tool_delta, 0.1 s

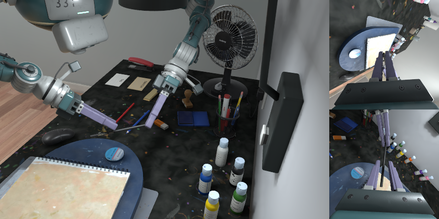R -135 428 568, 80 60 3, 29 -35 -89, 24. L -37 445 592, -44 63 -65, 20 -64 -75, 6. Camera 642, 1 56 83, 100 -1 0

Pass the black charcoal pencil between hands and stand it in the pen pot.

R506500472500500500540 L508505485505507512494
